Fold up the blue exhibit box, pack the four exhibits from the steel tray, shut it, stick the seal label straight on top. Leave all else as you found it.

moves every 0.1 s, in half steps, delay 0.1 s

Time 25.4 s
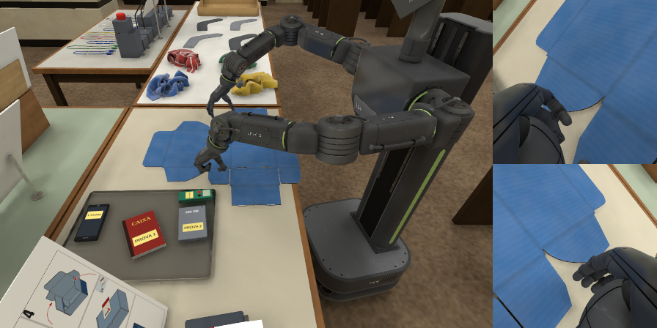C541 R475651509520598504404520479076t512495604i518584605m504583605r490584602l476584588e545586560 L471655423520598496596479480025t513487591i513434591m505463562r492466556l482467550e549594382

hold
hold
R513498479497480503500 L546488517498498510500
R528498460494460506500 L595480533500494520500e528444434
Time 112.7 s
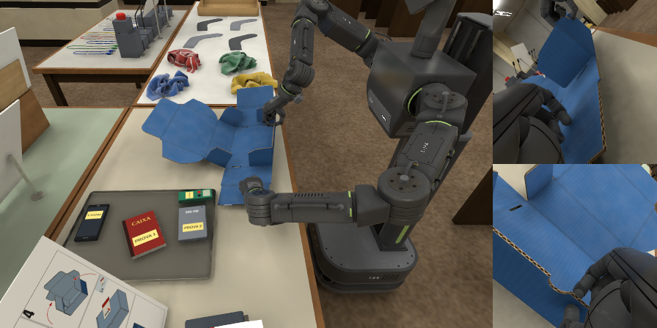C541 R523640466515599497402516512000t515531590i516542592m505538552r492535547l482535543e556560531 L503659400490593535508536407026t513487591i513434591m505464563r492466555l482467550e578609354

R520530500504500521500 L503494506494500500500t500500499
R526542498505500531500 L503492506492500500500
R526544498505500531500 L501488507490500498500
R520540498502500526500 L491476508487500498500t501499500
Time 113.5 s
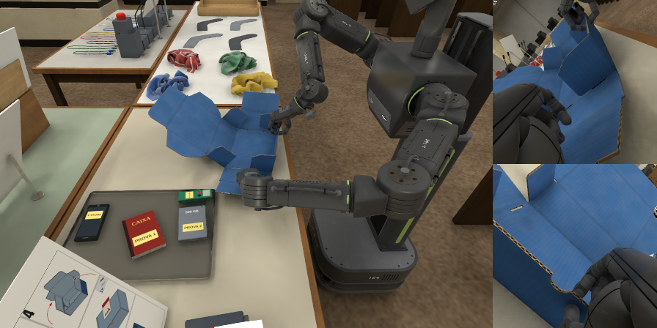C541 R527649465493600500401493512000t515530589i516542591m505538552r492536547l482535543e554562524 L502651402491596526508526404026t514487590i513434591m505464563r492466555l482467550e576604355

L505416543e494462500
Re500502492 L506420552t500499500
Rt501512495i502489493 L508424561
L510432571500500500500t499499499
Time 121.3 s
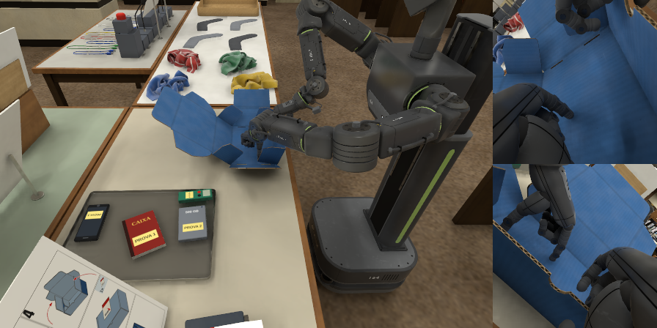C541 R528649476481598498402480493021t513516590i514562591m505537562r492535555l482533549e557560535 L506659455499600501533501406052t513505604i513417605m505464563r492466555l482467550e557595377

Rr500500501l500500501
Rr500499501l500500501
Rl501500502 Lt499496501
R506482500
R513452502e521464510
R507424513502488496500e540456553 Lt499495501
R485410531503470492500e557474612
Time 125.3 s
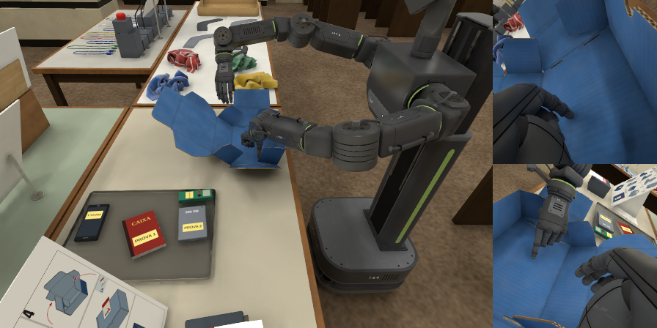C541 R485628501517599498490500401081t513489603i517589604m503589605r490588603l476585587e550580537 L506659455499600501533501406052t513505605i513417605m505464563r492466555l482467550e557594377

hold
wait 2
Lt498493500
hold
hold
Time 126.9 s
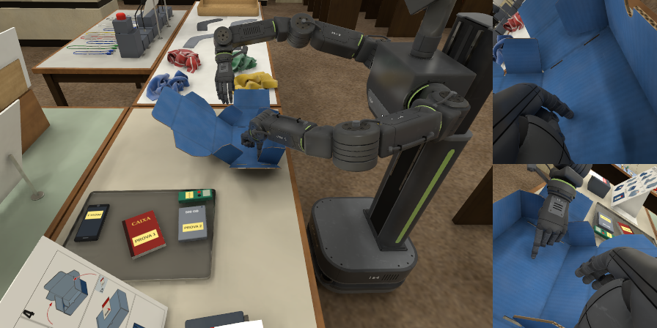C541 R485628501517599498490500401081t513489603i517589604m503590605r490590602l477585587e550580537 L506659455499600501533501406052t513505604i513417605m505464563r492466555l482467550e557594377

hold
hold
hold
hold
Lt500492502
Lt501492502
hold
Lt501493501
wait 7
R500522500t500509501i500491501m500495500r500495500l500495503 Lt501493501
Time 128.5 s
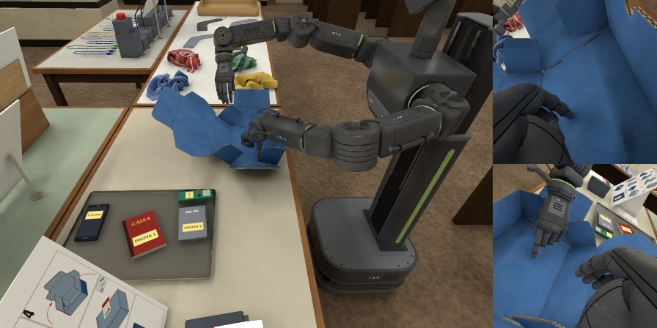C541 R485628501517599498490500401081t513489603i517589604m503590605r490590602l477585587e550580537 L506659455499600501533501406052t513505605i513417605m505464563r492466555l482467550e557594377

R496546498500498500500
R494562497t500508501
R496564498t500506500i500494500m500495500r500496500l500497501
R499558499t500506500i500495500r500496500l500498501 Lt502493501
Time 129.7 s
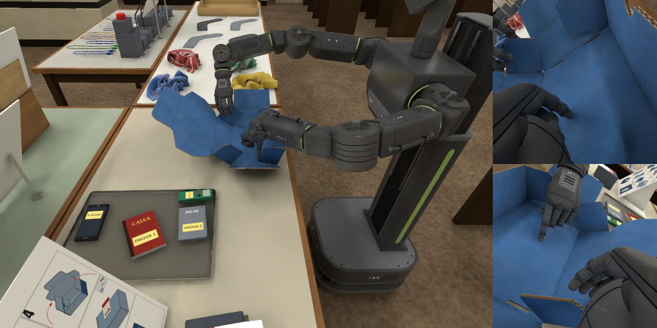C541 R483642501517598498491500400044t513512604i517565605m503572605r490574602l477565592e548590535 L506659455499600501533501406052t513505605i513417605m505464563r492466555l482467550e557594377

Rt500504500i500495500m500495500r500496500l500495500
Ri500495500m500495500r500495500l500495500 Lt502493501
Rt500504500i500495500m500495500r500495500l500495500
Ri500495500m500495500r500495500l500495500
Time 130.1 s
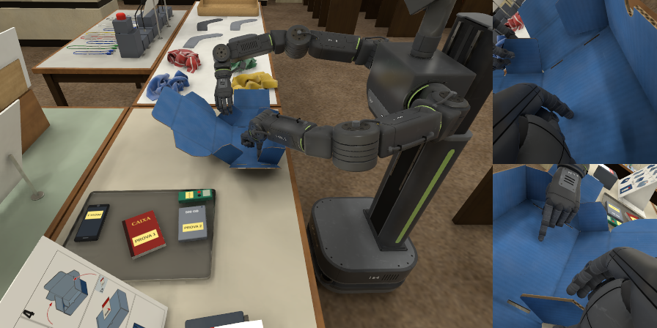C541 R483642501517599498491500400035t513516604i517559605m503566605r490569602l477559592e548590535 L506659455499600501533501406052t513504605i513417605m505464563r492466555l482467550e557594377

Rt500504500i500495500m500495500r500495500l500495500
Rt500504500i500495500m500495500r499495500l500495500
Rt500504500i500495500m500495500r499495500l500495500
Rt500504500i500495500m500495500r500494500l500495500
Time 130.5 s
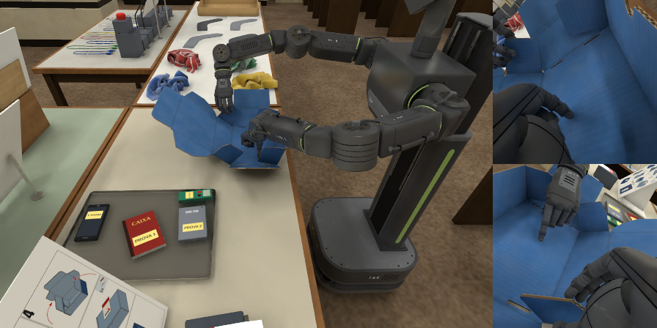C541 R483642501517598498491500400024t513520604i517553605m504560605r489563602l476553592e548590535 L506659455499600501533501406052t513504605i513417605m505464563r492466555l482467550e557594377

Rt500504500i500495500m500495500r500494500l501495500
Rt500504500i500495500m500495500r500494500l501495500
Rt500504500i500495500m500495500r500494500l500495500
Rt500504500i500495500m500494500r500494500l500495500
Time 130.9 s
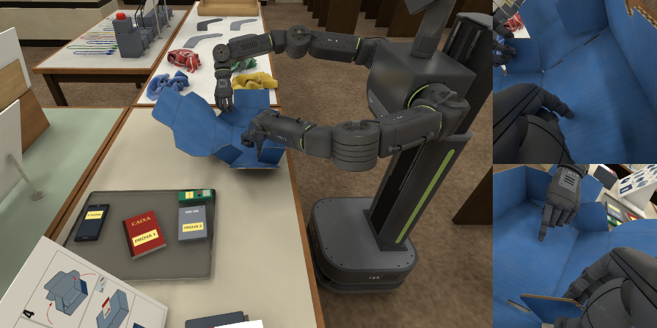C541 R483642501517598498491500400014t513524604i517547605m504554606r489555603l477547592e548590535 L506659455499600501533501406052t513504605i513417605m505464563r492466555l482467550e557594377

Rt500505500i500495500m500494500r500494500
Rt500505500i500496500m500494500r500494500
Rt500505500m500494500r500494500
Rt500505500m500494500r500494500
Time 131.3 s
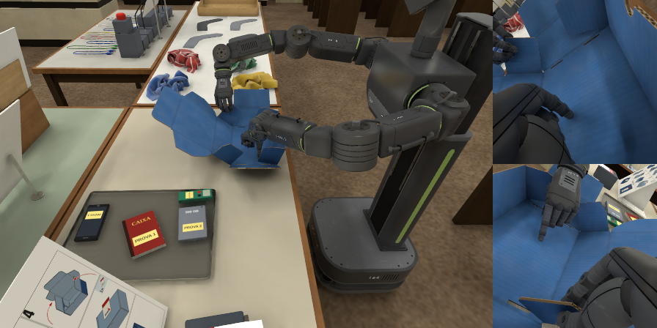C541 R483642501517599498491500400003t513529605i517543606m504547606r489549603l477544592e548590535 L506659455499600501533501406052t513504605i513417605m505464563r492466555l482467550e557594377

Rt500502499i500497499m500499499r500498499l500497500
R504500499t501509497i500495498m500499498r501496498l500496500
Rt501514495i500492497m500498498r501495498
Rt502516494m500497498r501497499
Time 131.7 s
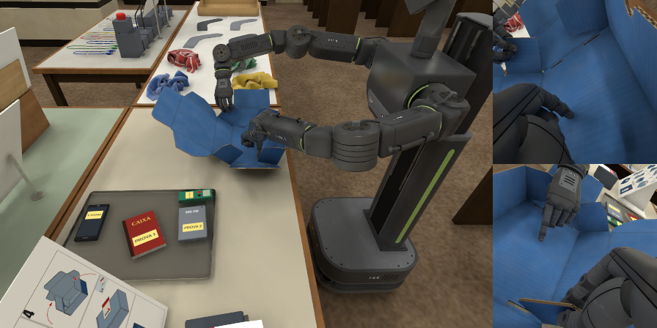C541 R484642500517599498491500400000t513530604i518541605m503545605r489548603l477541592e548590535 L506659455499600501533501406051t514504605i513417605m505464563r492466555l482467550e557594377

Ri499492497
Rm500496499r500496498
Rt502515495 Lt502494501
hold
R506500500r501497499
R514500497
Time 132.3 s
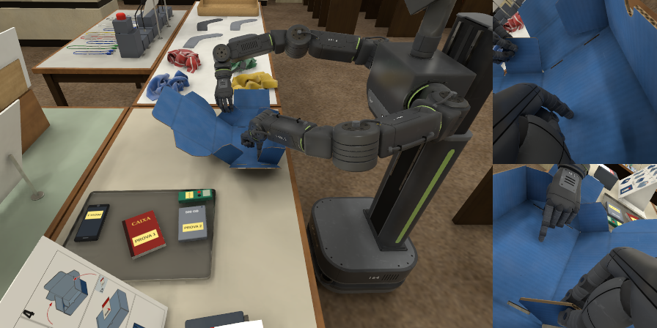C541 R484642500517599498491500400000t512530604i518540605m503545605r489547603l477540592e548589535 L506659455499600501533501406052t514504605i513417605m505464563r492466555l482467550e557594377

R524500496e506490533
R533502494e512488544
R536504494e514492547
R537508492500500506500e517490553
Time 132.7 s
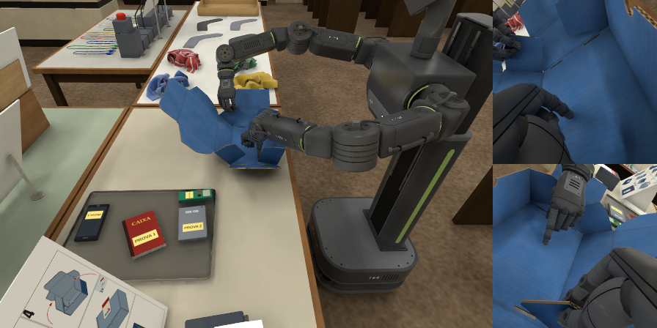C541 R488642499517599498491500400000t512531604i518541605m503544605r490547602l477539592e550587542 L506659455499600501533501406052t513505605i513417605m505464563r492466555l482467550e557594377

R538512494501500513500e523492561
R541518494502500520500t503515494i499491496e528492567
R544522494504500524500e532498569
R543528492502500526500e534504564
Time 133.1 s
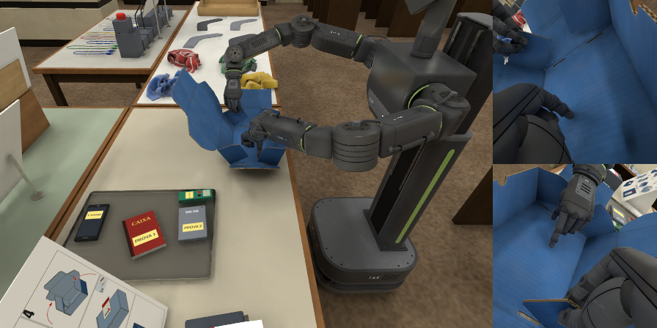C541 R493643498505600500491500400000t512531604i518541605m503544605r490545602l476537590e555584553 L506659455499600501533501406052t514505605i513417605m505464563r492466555l482467550e557594377

R541534494502498526500e530506554
R538540494502498526500e529500545
R534542495502500523500e522502534
R526538498501500513500e514502520
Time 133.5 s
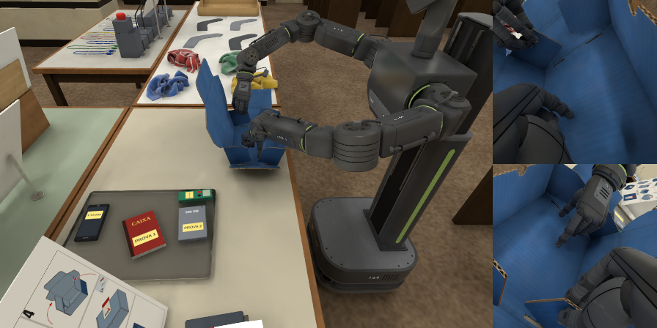C541 R498645497486599501491500400000t513531604i518541605m503543605r490545602l477534589e560582562 L506659455499600501533501406052t513504605i512417605m505464563r492466555l482467550e557595377

Re503512509
hold
hold
hold
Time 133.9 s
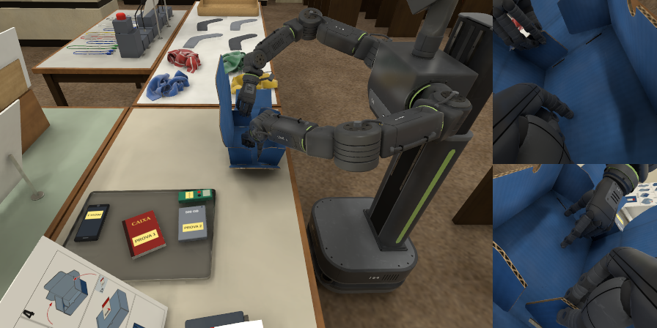C541 R499646496481598502492500400000t514531604i518541605m503542605r490545602l478533588e562581564 L506659454499600501533502406051t513504605i513417605m505464563r492466555l482467550e557595377

Rt500516494
R500522506t502525488i498486493m501496497r500498499
Rt503531484i498482491m501494496r500497499
Lt503494500
Rt503531483
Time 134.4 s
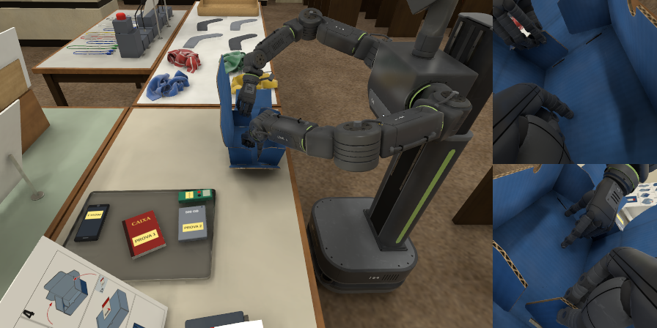C541 R499646496481598502492500400000t514531604i518541605m504542604r490543601l479533588e562582564 L506659454499600501533501406051t513504605i513417605m505464563r492466555l482467550e557595377

hold
Lt503494501
R500520506
hold
hold
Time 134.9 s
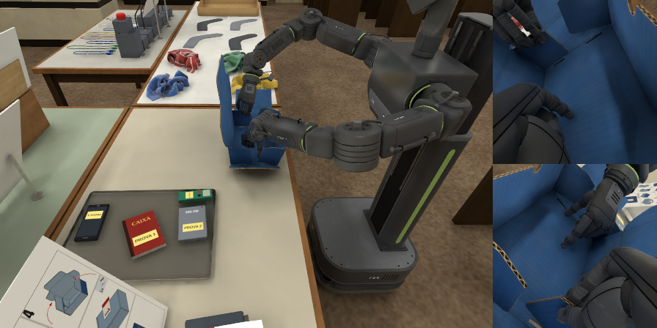C541 R499646496481598502492500400000t514532604i517542605m504542604r490542601l479533588e562582564 L506659454499600501533501406052t513504604i512417605m505464563r492466555l482467550e557595377

R506520503499502499500 Lt503494502
R510518502500502508500
R513520502500502514500
R516522502500502517500
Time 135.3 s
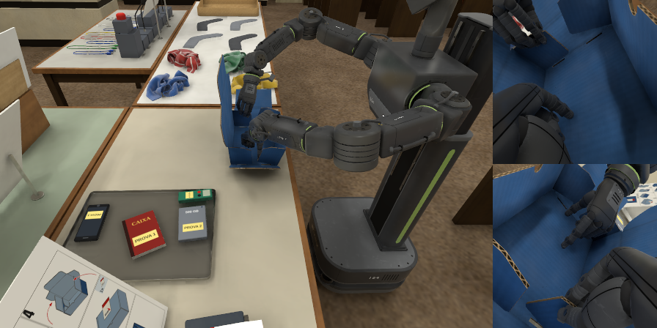C541 R500646496475597502491500400000t514532604i517542605m504542604r490543601l478534588e563581565 L506659455499600501533501406052t513505604i512417605m505464563r492466555l482467550e557594377

R516522502500502517500
R513522502500500517500
R510518502500500511500
Lt502493501
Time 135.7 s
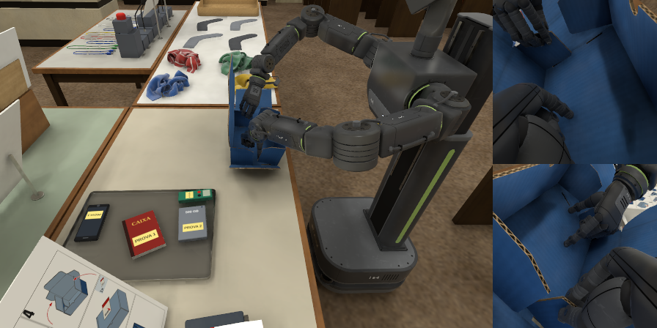C541 R501648497465594502491498400000t514533604i517542605m504543604r490543601l478534589e565579568 L506659455499600501533501406052t513505604i513417605m505464563r492466555l482467550e557594377

Rt504529484i498481490r500498499l500505502
hold
hold
Rl502504502
R503516500 Lt502492501
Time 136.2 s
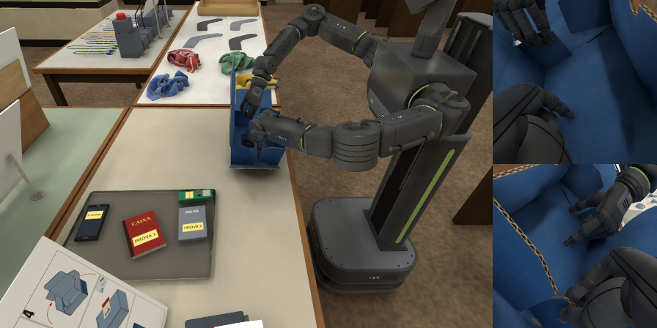C541 R502648497463593501491498400000t513533604i518542605m504543604r490543601l477535589e566579568 L506659455499600501533501406052t514505604i513417605m505464563r492466555l482467550e557594377

R503518500 Lt502492502
hold
R503520500
Rt504529484l500505503
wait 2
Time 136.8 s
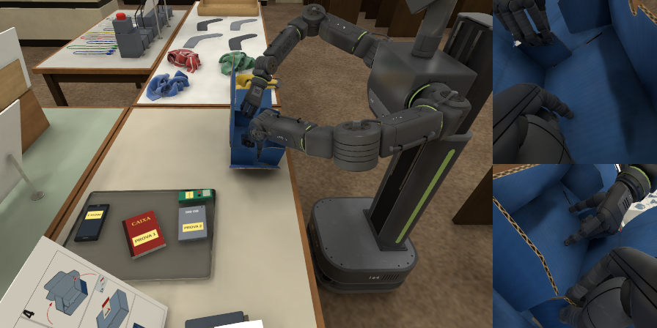C541 R502648497462593501491498400000t513533604i518542605m504543604r490543601l477534589e566579568 L506659455499600501533501406052t513505605i512417605m505464563r492466555l482467550e557594377

R503522500 L501468504t503495501i500498500
L503428509t503496501
L504390510501502501500t501499500
L507374504501502501500t498505499
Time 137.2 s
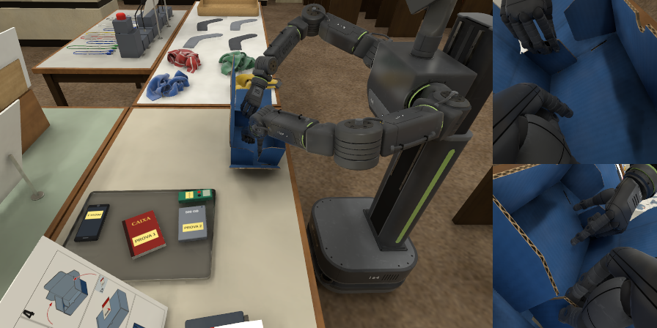C541 R502648496462592501491498400000t513533604i518542605m504543604r490543601l477534589e566578568 L506650456499600502533502406049t516501606i512414605m505464563r492466555l482467550e558591376

L513368488507504502500t497506499e525448471
L519370462514506503500e538462450
L520392423517504503500e557482424
L517420387518502505500e573502408
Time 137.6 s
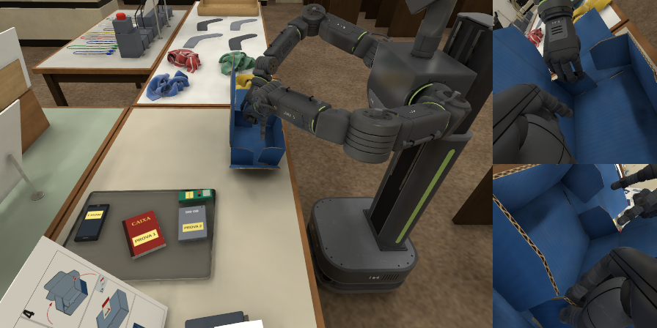C541 R502648496462592501491498400000t513533604i518542605m504543604r490543601l477534589e566579568 L509628449496600508531509405054t513506605i512415605m505464563r492466555l482467550e563584369

L512446359518500505500e584516403
L509462347518498505500
L508474343518496505500
L506488345518496505500
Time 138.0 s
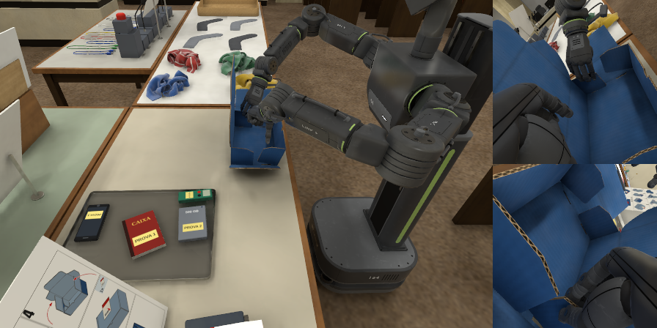C541 R502648496462592501491498400000t513533604i518542605m504543604r490543601l477534589e566579568 L511622429493598517531519407055t513507604i512415605m505464563r492466555l482467550e577587354

L506508347520496506500
L505528354520496506500e573538452
L505548363522494506500e567536461
L503556378521494508500
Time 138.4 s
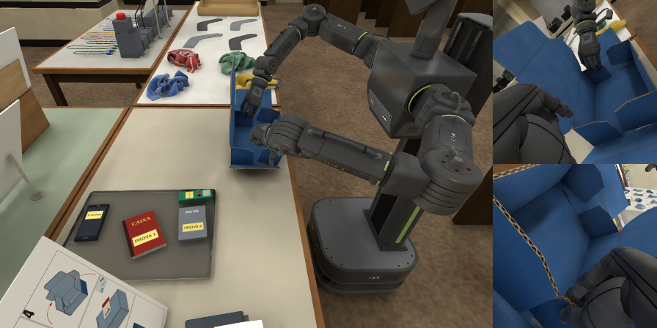C541 R502648496462592501491498400000t513533604i518542605m504543604r490543601l477534589e566579568 L512624405489595529532531410055t513507604i512415605m505464563r492466555l482467550e590594345

L502546415515496505500
L501528452
hold
hold
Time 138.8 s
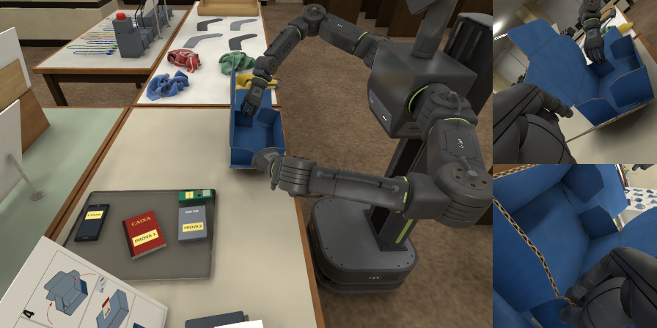C541 R502648496462592502491498400000t513533604i518542605m504543604r490543601l477534589e566579568 L512630395486593535533538413055t513507604i512415605m505464563r492466555l482467550e595597343

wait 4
L497500503
hold
hold
hold
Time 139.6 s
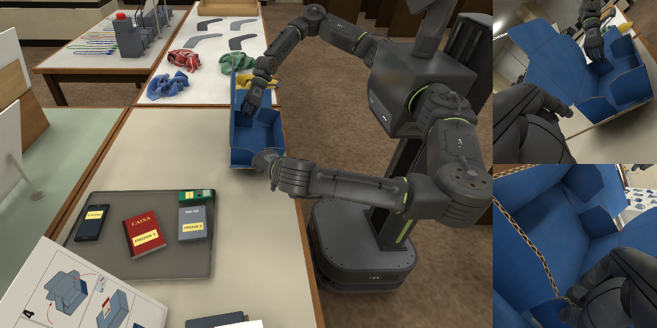C541 R502648496462592502491498400000t513533604i518542605m504543604r490543601l477534589e566579568 L512630394487593535533537413055t513507604i512415605m505464563r492466555l482467550e595597343

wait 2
Lt500501500i502499500m500499510r500500503l500500501
Lt500503499i503497499m499490527r499499521l501502512
Lt500503499i504497499m498465540r497477543l499492532
Lt500503499i504497499m499454533r497449543l495465539
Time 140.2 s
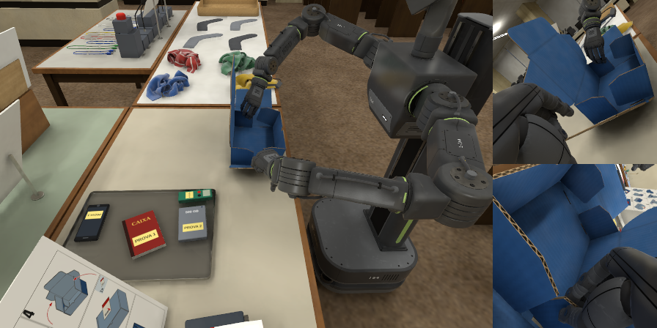C541 R502648496462592502491498400000t513533604i518542605m504543604r490543601l477534589e566579568 L512630395487593535533537413061t513509604i515414605m504455590r491466577l483470563e595597343

Lm500461516r499448526l493446524
Lm500478502r500468506l495453505
Lm500488499r501486498l499476496
Lr500493499l501492497
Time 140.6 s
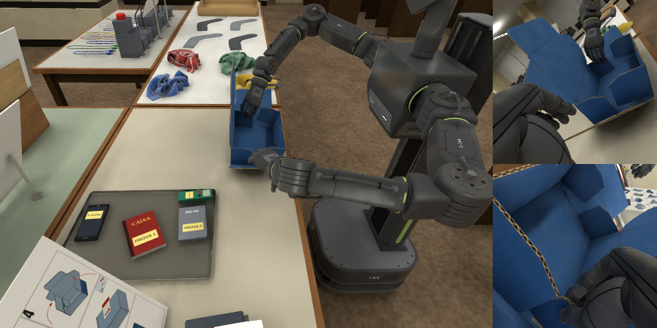C541 R502648496462592502491498400000t513533604i518542605m504543604r490543601l477534589e566579568 L512630395487593535533537413080t513510603i518415605m504414605r490415603l476416588e595597343

Ll500497498
Ll500497499
hold
Lt499506498m500511501r500506501
Lt499513494i501507502m500514501r499514503
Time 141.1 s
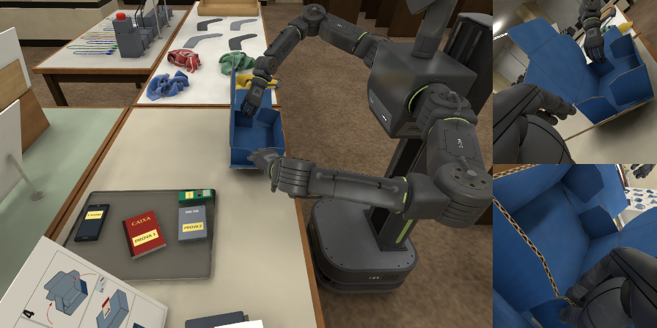C541 R502648496462592502491498400000t513533604i518542605m504543604r490543601l477534589e566579568 L512630395487593535533537413080t513510603i518415605m504411605r490410603l476413586e595597343

Lt499515493i501514503m499514501r498514503
Li501514502m499512500r499514501
Li500512501m500511500r500514500
Li499509500m500510500r501514499
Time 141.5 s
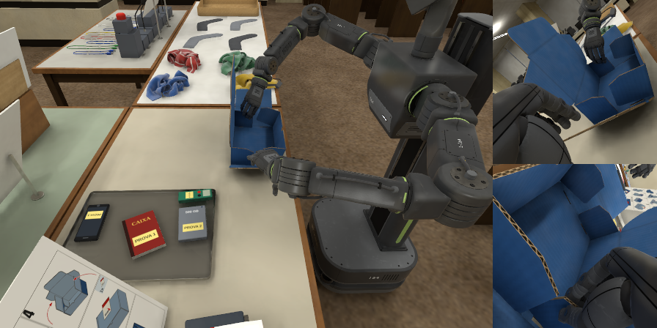C541 R502648496462592502491498400000t513533604i518542605m504543604r490543601l477534589e566579568 L512630394487593535533537413080t512522598i519429608m503428606r488427605l476412586e595597343

Li499510499m500510500r501514498
Li499509499m500509499r501512498
Li500507499m500510499r500508498
Li500506498m500508499
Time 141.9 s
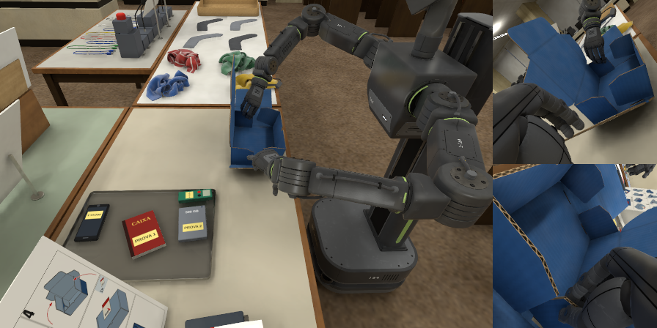C541 R502648496462592502491498400000t513533604i518542605m504543604r490543601l477534589e566579568 L512630395487593535533537413069t512522598i518440607m503440606r490443603l476412586e595597343

Li500505499
Li500504499
Li500502499
hold
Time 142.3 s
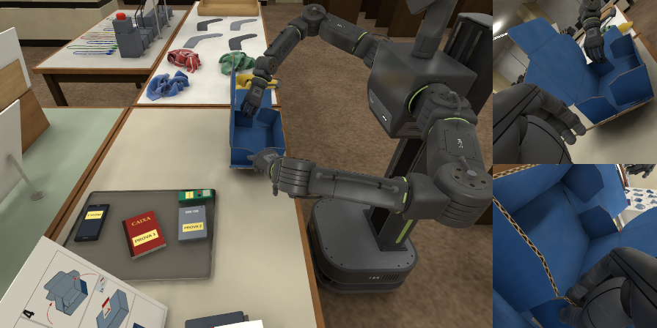C541 R502648496462592502491498400000t513533604i518542605m504543604r490543601l477534589e566579568 L512630395487593535533537413063t512523598i518447605m503447605r489446602l476412586e595597343

L501506501500498500500
L510538507500496500500
L518572513500492500500
L518590522500490500500
L513584531500488500500
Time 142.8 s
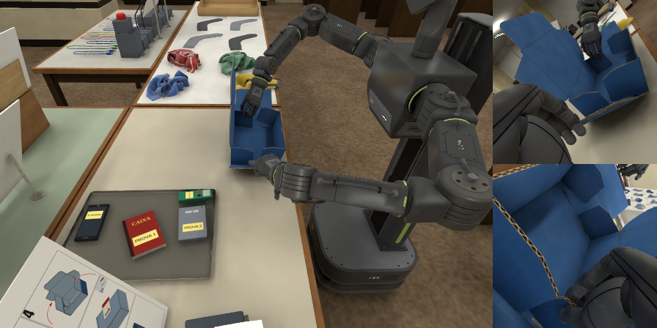C541 R502648496462592502491498400000t513533604i518542605m504543604r490543601l477534589e566579568 L514639396485593534536537415064t512523598i518446605m503447605r489446602l476412586e597599342

L510554548500488500500
L510522562500486500500
L511488572501484501500
L512464577503480503500e503480497
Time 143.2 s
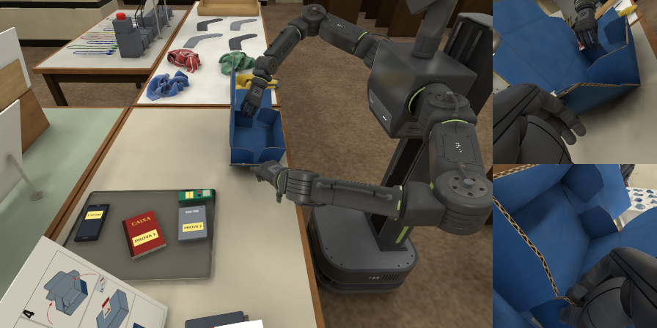C541 R502648496462592502491498400000t513533604i518542605m504543604r490543601l477534589e566579568 L515644406482593533544537418064t512523597i518447605m503447605r489446602l476412586e597601342

L512448582506478503500e499472499
Re493510496 L513444589506476503500e491464503
L516450595506472503500i500500501
L518458597506470503500
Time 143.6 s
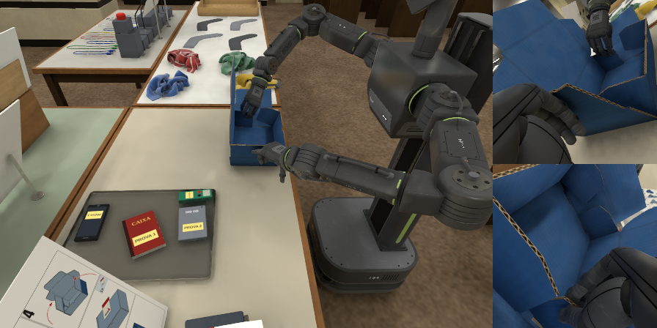C541 R502648496462592502491498400000t513533604i518542605m504543604r490543601l477534589e566578568 L517637418477592532553539425064t512523597i518447605m503447605r489446602l476412586e596596343

L522470595506470503500i500501501
L523480591506470503500
L522490587506466506500i499501499
L521500583507462507500i500498499
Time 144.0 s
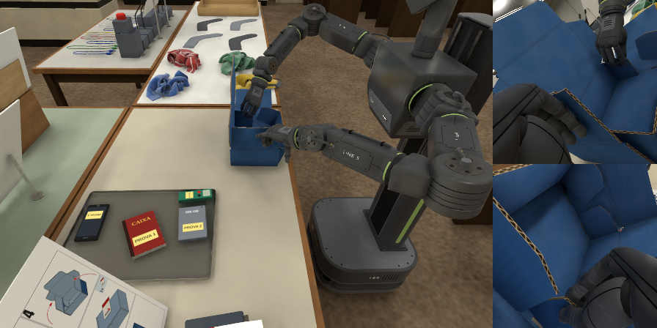C541 R502648496462592502491498400000t513533604i518542605m504543604r490543601l477534589e566578568 L521634434470591528566541437062t512524597i517451605m503447605r489446602l476412585e591593345

L519508578508458512500i500494499
L515516571508458512500i501493500
L510522562508460509500i502489502
L500526552506464506500i503488503
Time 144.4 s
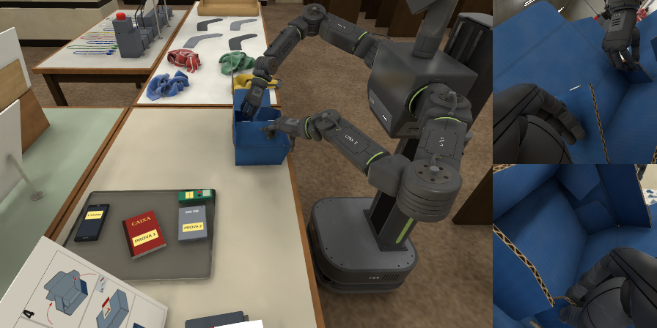C541 R502648496462592502491498400000t513533604i518542605m504543604r490543601l477534589e566578568 L523635444460588524575547452063t512524597i517449603m503447605r489446602l476412585e581602351

L489528541503470503500i503492502
L475524529500478500500i502498502
L466522522499484496500t502502498i500505500
L459522517496490493500t507501500i499506500
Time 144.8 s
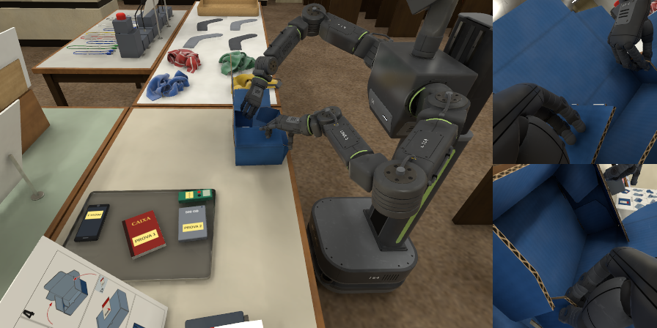C541 R502648496462592502491498400000t513533604i518542605m504543604r490543601l477534589e565579567 L521638449456588520580548463068t502526594i520445605m503447605r489446602l476412585e574606357

L457524516495492489500t513500502i497506500
L461528515491496481500t514497505i497506500
L466532516489496474500t515496506i497504500
L466536516488496470500t515494507i498500500
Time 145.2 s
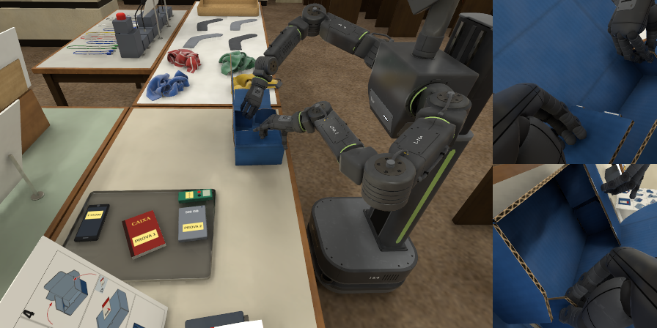C541 R502648496462593502491498400000t514533604i518543606m504541603r490542601l476538591e565579568 L516640450465593514585538462065t502527593i516451605m503447605r489446602l476412585e569604362

L473536509488496467500t511499502i502495500
L476540504488496467500t514498503m501500501
R500522500 L477542502488496470500t515497504m501499502r500501501e478486524
R500522500 L482538501492496477500t514495505m501500500
